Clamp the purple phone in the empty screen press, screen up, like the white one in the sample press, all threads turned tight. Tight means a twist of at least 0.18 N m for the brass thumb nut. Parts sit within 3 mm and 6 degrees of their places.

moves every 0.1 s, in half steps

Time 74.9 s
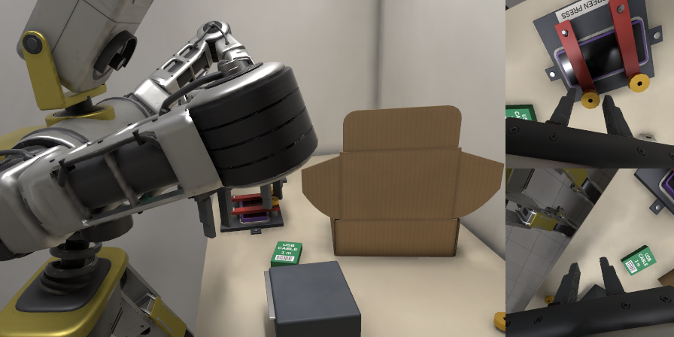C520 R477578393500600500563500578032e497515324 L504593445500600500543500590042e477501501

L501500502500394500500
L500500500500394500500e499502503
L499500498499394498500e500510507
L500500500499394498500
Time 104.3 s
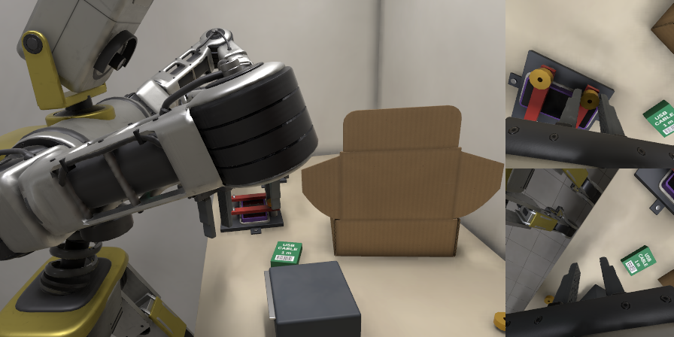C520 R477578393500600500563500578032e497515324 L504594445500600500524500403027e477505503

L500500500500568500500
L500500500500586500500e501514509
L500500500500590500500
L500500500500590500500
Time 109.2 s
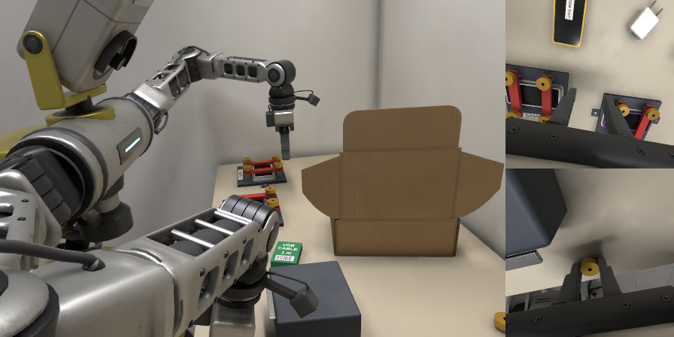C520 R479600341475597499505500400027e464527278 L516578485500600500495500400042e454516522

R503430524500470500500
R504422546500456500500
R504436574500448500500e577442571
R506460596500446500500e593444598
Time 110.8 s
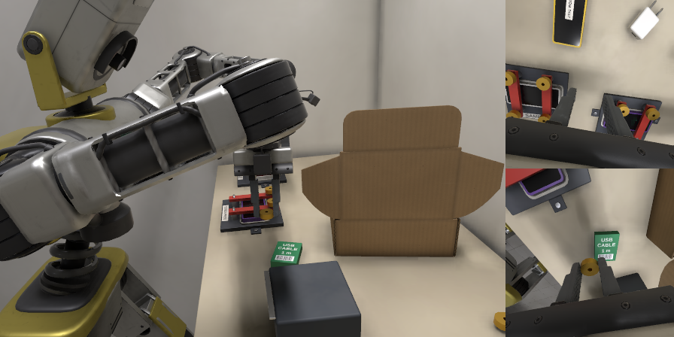C520 R500583411498597475600501494027e500517354 L516578485500600500495500400042e454516522

R530508508501488497500
hold
hold
R501500497500500500500
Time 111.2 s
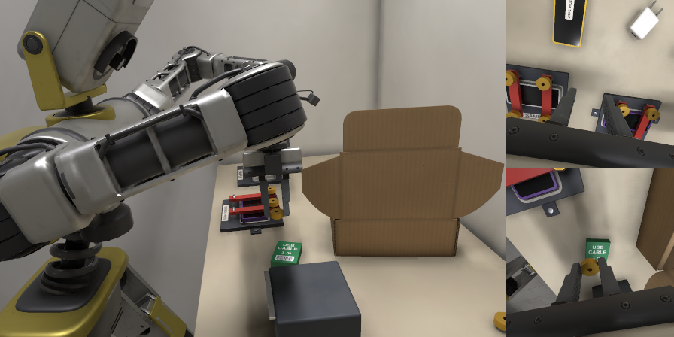C520 R504584412500597475600500500027e500518355 L516578485500600500495500400042e454516522

B500500501
B498500509
B496500523
R499498503 L497500502 B493500538
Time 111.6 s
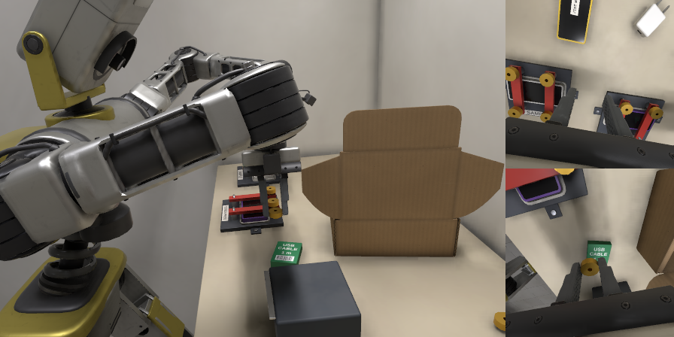C520 R503584415501597476600500503027e500518357 L512578488500600500498500400042e449516523

B490500551
B488499561
B487499567
L498500501 B487499569
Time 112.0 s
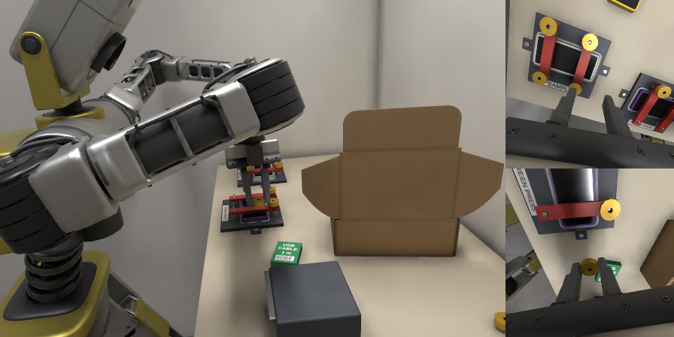C520 R495584427505597476598500518027e501518372 L493578501500600500514500401042e422516526

R498500501 B488499566
L500500500 B489499558
B491500547
R502500499 B493500534
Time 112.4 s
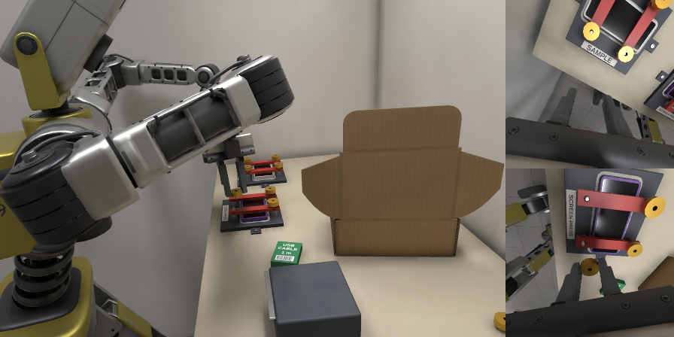C520 R482584442510597477593500538027e500518388 L465578514501600500534500406042e394516525

L503500501 B497500519
R503500498 L503500498
hold
L502500499
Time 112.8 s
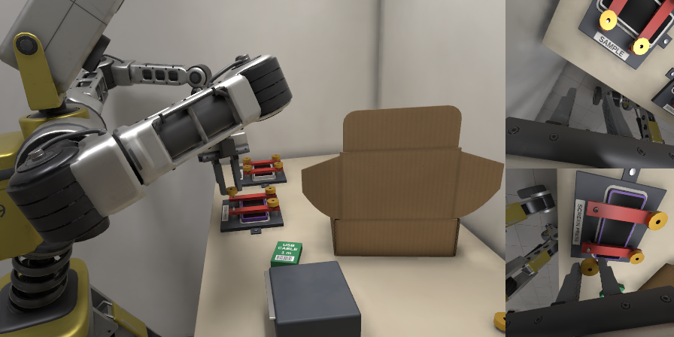C520 R480584444510597478591500541027e500518390 L461578515500600500537500407042e389516524

hold
hold
hold
R500516500
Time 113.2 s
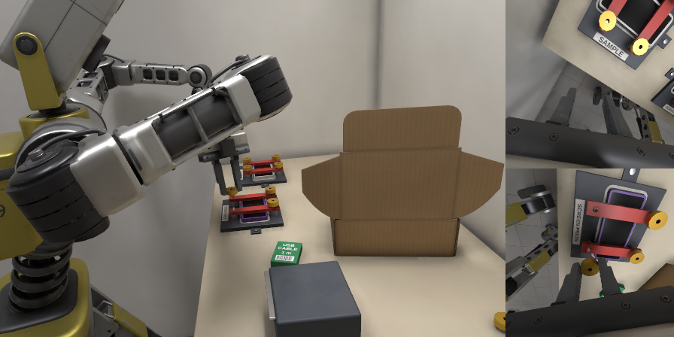C520 R480584444510597478591500541027e500518390 L461578515500600500537500407042e389516524

R500532500
R502536499
R502530499
R500522500
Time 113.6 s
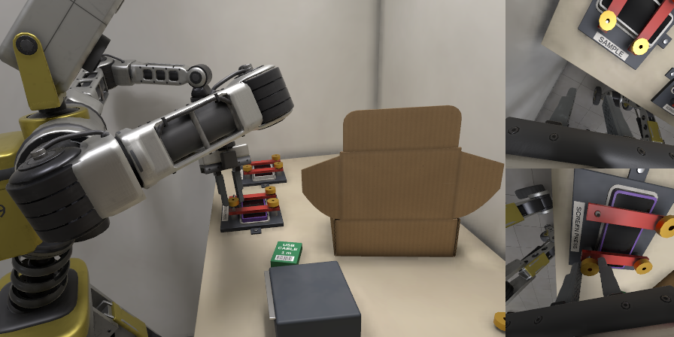C520 R480591444510597478591500541027e500521391 L461578515500600500537500407042e389516524

R498516501
R500510500
hold
hold
R500500500
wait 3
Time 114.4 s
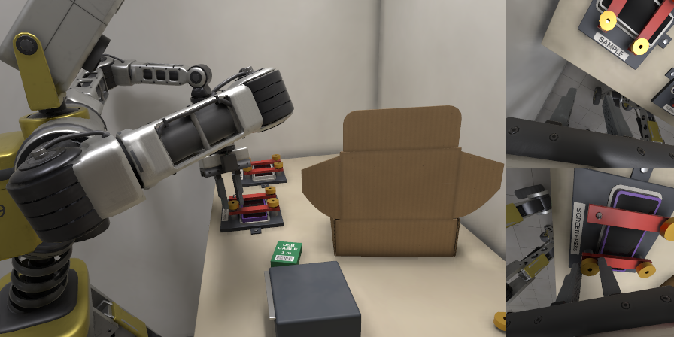C520 R480592444510597477591500541027e500522391 L461578515500600500537500407042e389516524

R500500500500500500515
hold
hold
hold
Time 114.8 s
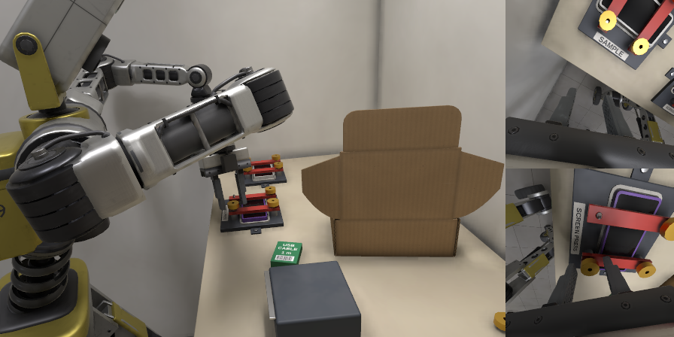C520 R480592444510597477591500541042e500522391 L461578515500600500537500407042e389516524

R500500500505500501500
R501502502516500507500
R501502502526500513500
R500500500530500515500
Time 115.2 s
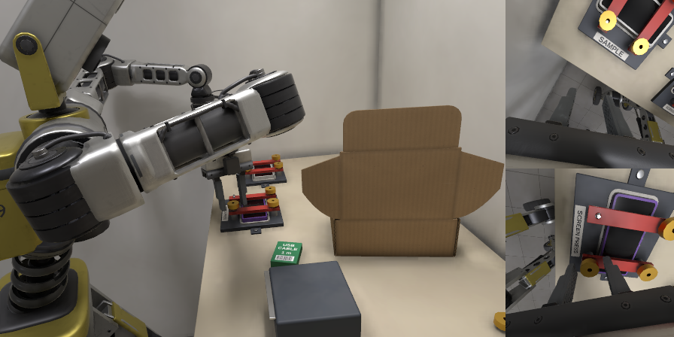C520 R480593444505599488591500541042e504523386 L461578515500600500537500407042e389516524

R498498501525500511500
R498500501513500506500
hold
R500500500500500500500
hold
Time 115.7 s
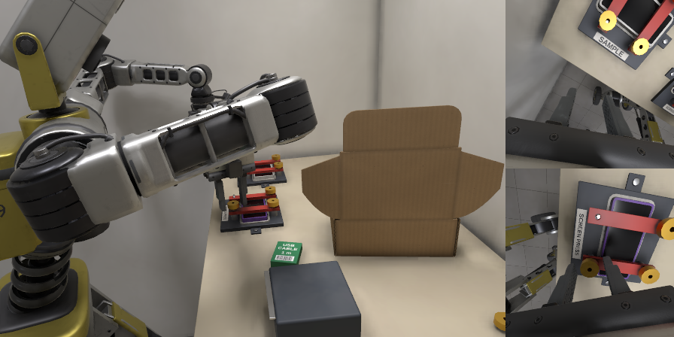C520 R480593445500600500591500541042e507524379 L461578515500600500537500407042e389516524

R500500500500482500500
R500502500500440500500
R502500499500406500500
R502500499500394500500
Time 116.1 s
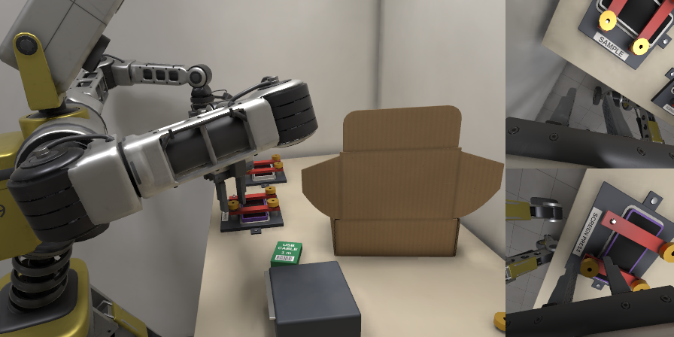C520 R480593445500600500568500573042e508526379 L461578515500600500537500407042e389516524

R500500500500392500500
R500500500500390500500
R500500500500390500500
R500500500500390500500
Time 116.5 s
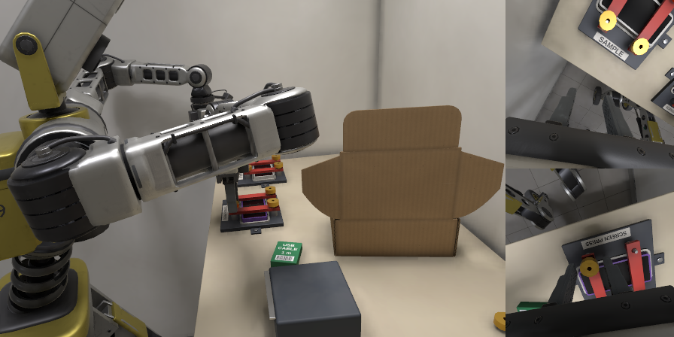C520 R480593445500600500493500600042e508528379 L461578515500600500537500407042e389516524

R500500500500390500500e500500500
R500500500500392500500
R500500500500392500500
R500502500500390500500
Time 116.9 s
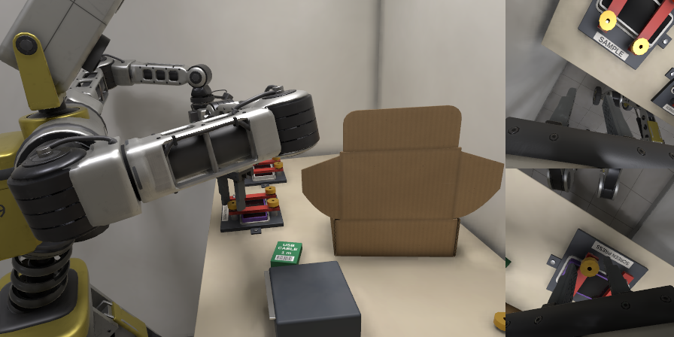C520 R480593445500600500422500563042e508529378 L461578515500600500537500407042e389516524

R500500500499426498477
R500500500499514498500
R498500501500588500500
R500500500500616500500
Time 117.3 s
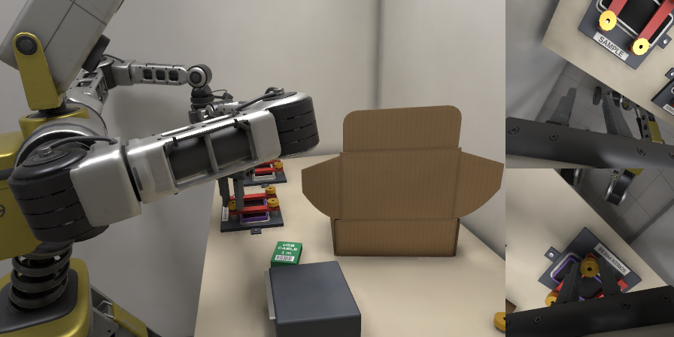C520 R480593445500600500422500563027e508529379 L461578515500600500537500407042e389516524

R500500500500620500500
R500500500500620500500e498488501
R500500500500618500500
R500500500500618500500
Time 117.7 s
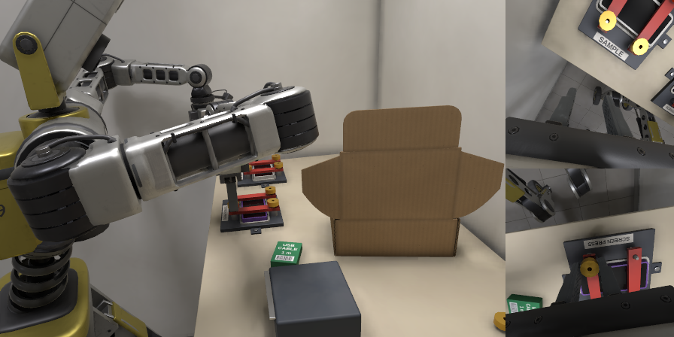C520 R480593444500600500500500600027e508527379 L461578515500600500537500407042e389516524

R500500500500620500500
R500500500500620500500
R500500500500620500500
R500500500500620500500e495480503
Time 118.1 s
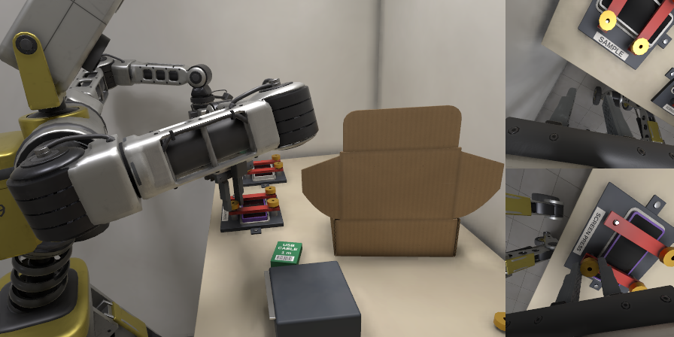C520 R480593444500600500578500562027e508526379 L461578515500600500537500407042e389516524

R500500500500618500500
R500500500499618498500
R501500502499620498500
R501500502500620500500
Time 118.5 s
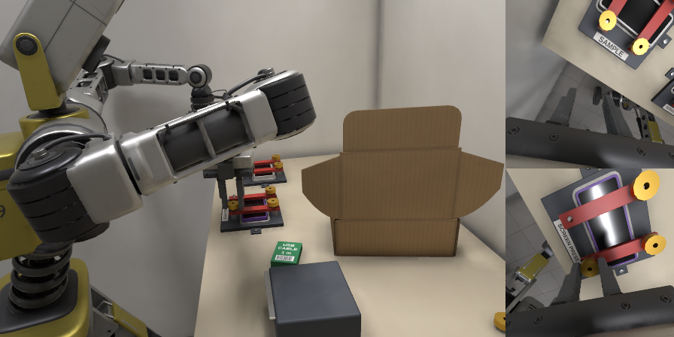C520 R480593444500600500597500478027e507522379 L461578515500600500537500407042e389516524

R501500502502620499500
R501500502501620497500
R501500502499618498500
R501500502500618500500
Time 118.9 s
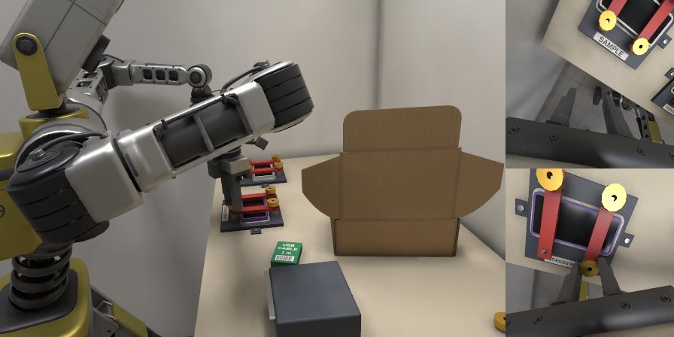C520 R480593444500600500543500410027e506519380 L461578515500600500537500407042e389516524

R500500500500620500500
R500500500500620500500
R500500500500620500500
R500500500499620498500e488472507
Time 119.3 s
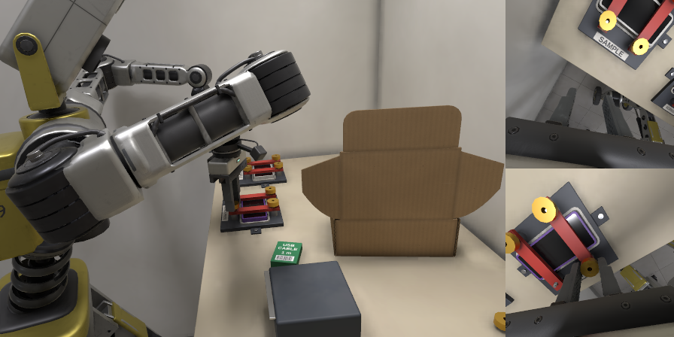C520 R480593444500600500456500410027e504516380 L461578515500600500537500407042e389516524

R500500500500600500500
R500500500500554500500
hold
hold
